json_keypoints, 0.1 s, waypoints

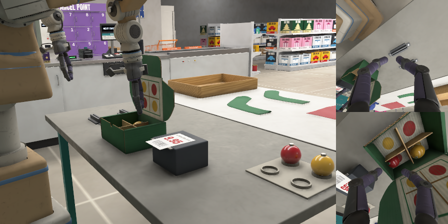R 389 -134 133, 12 -1 -99, 69 72 8, 45, tips 0 -31 146, 0 30 147. L 350 281 201, 13 -11 -98, 65 76 0, 18, tips 0 17 146, 0 -17 147. Base. Camera -194 -915 358, 65 72 -24, 74 -67 -3
{"right": {"points": [374.3, -132.6, 252.5, 366.7, -157.5, 131.0, 411.4, -111.2, 135.8], "thumb": [0.0, -31.1, 146.3], "index": [0.0, 30.0, 147.0]}, "left": {"points": [333.7, 294.4, 319.1, 362.1, 295.4, 201.0, 337.6, 266.5, 200.9], "thumb": [0.0, 17.5, 145.9], "index": [0.0, -17.0, 146.6]}, "base": [0.0, 0.0, 0.000]}

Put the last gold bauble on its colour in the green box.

{"right": {"points": [354.9, -208.5, 254.0, 343.7, -233.9, 132.9, 388.5, -188.3, 136.1], "thumb": [0.0, -30.3, 146.2], "index": [0.0, 29.8, 147.1]}, "left": {"points": [334.1, 294.5, 319.0, 362.3, 296.2, 200.8, 337.1, 267.0, 200.6], "thumb": [0.0, 17.7, 145.9], "index": [0.0, -17.3, 146.5]}, "base": [0.3, -0.2, 0.001]}
